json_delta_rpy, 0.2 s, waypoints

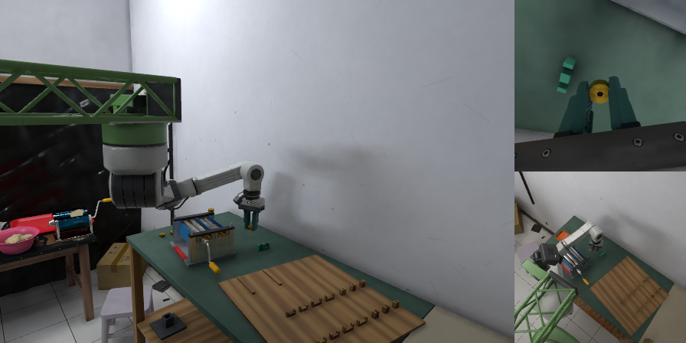R 849 116 89, 1 0 -100, -30 95 0, 23. Base. Camera -2 -701 569, 72 67 -21, 69 -73 4

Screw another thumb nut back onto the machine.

{"arm": {"position": {"x": -28.3, "y": 0.8, "z": 30.0}, "rotation": {"roll": -0.1, "pitch": 0.5, "yaw": 25.0}, "grip": 0.00}, "base": {"forward": 0.3, "left": -0.3, "turn_left": 0.0}}
